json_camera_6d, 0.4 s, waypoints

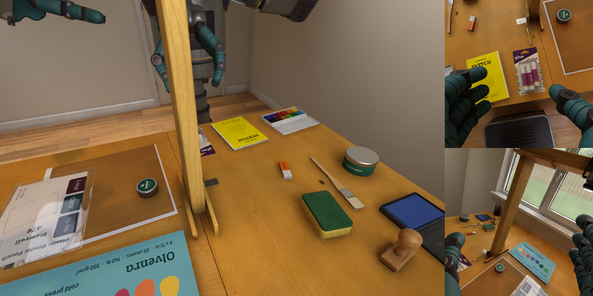R -388 -312 484, 80 39 -46, -55 16 -82, 202, tips 0 -120 232, 37 117 235, 0 117 235, -37 117 235. L -90 -210 713, 19 98 10, -98 20 -8, 114, tips 0 72 232, 37 -70 235, 0 -70 235, -37 -70 235. Camera 413, -2 -82 -58
{"right": {"position": [-0.388, -0.312, 0.484], "rotation": [0.244, -0.907, -0.344, -0.553, 0.162, -0.817], "gripper": 0.202, "thumb": [0.000, -0.120, 0.232], "index": [0.037, 0.117, 0.235], "middle": [0.000, 0.117, 0.235], "ring": [-0.037, 0.117, 0.235]}, "left": {"position": [-0.090, -0.210, 0.713], "rotation": [0.103, 0.085, -0.991, -0.977, 0.195, -0.084], "gripper": 0.114, "thumb": [0.000, 0.072, 0.232], "index": [0.037, -0.070, 0.235], "middle": [0.000, -0.070, 0.235], "ring": [-0.037, -0.070, 0.235]}}

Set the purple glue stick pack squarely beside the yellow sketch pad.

{"done": true}
